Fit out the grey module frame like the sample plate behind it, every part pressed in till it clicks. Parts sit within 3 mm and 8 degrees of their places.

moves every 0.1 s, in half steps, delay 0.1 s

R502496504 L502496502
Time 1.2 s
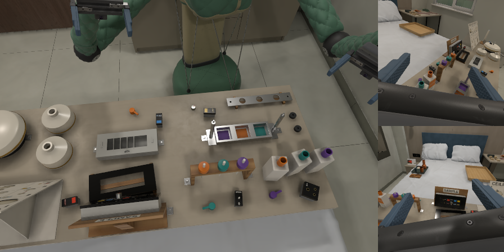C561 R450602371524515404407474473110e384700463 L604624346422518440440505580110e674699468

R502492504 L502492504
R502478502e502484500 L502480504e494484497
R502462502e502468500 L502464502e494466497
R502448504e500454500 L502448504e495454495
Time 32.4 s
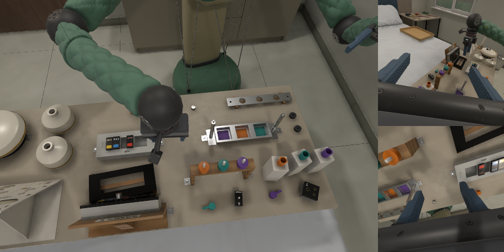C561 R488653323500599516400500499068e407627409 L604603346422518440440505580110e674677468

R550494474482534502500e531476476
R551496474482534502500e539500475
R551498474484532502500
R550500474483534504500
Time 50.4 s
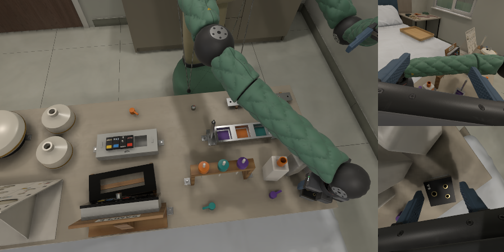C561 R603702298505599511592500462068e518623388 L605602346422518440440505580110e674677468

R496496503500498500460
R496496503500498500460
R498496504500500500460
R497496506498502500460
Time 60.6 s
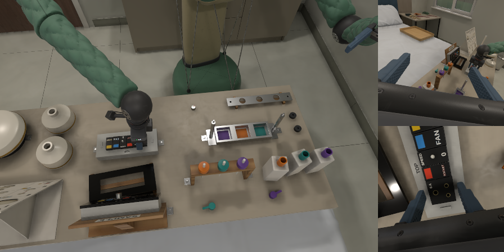C561 R455695343483598498488500599060e380605432 L604602346422518440440505580110e674677468

R467480438496494532500e553486442
R464488431496494534483
R464490431494496534500
R464494435492496533500
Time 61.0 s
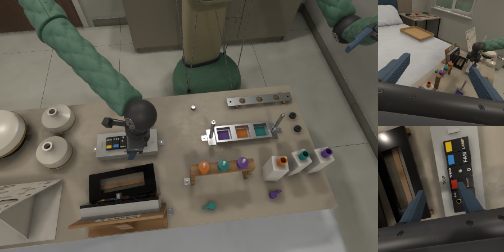C561 R449692331464593495484499599054e387602424 L604602346422518440440505580110e674677468

R469496442492494529500
R475500455495496524500
R484506468496498518500
R490512483497498512500
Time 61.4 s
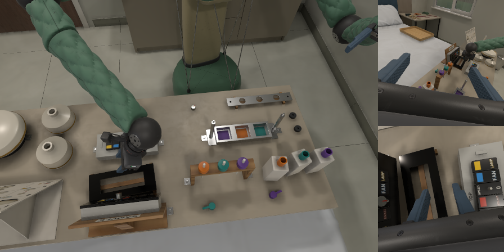C561 R441692317444582490481499598043e397603415 L604602346422518440440505580110e674677468

R497510496
hold
R502496502500500502500
hold
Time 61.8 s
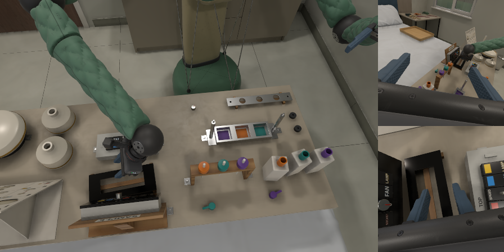C561 R440694315441580489480500598043e398603414 L604602346422518440440505580110e674677469

hold
R500516502498500500500e520506484
R500534504
R502536504
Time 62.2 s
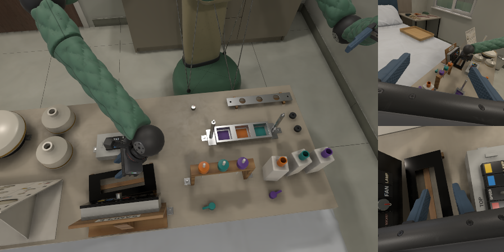C561 R440697315441580488481500598043e399604413 L604602346422518440440505580110e674677468

R502530502
R502516502
R500506504
hold
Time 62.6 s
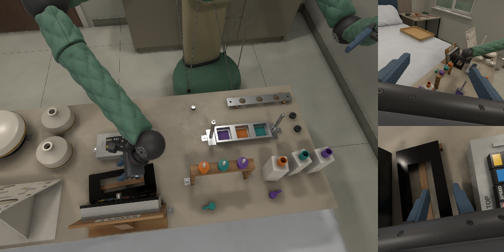C561 R440703315441580488481500598043e400606412 L604602346422518440440505580110e674677468

R500496502
R502496502500500500460
R502496502500500500460
R500496502500500500460
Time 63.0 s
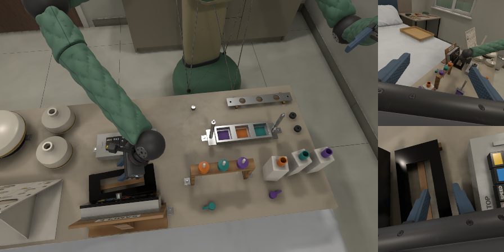C561 R440704316441580488480500598037e400606412 L604602346422518440440505580110e674677468

R500496502500500500463
hold
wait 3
R497490528
R494480550
